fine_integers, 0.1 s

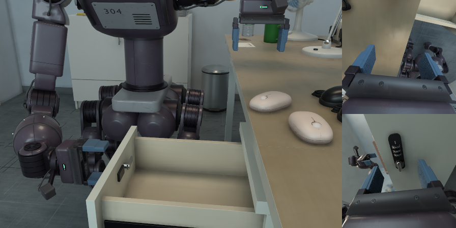R 674 33 595, 0 100 4, 1 4 -100, 76. L 529 382 855, 0 0 -100, 0 -100 0, 94. Camera 1290 270 969, -92 -12 -36, -12 99 0
67389,3319,59524,-15327,-29,-60,7567,52861,38187,85470,31416,6,-9,9400

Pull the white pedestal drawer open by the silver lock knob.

67392,1978,59467,-15339,-36,-49,9400,52886,38200,85521,31414,5,0,9400
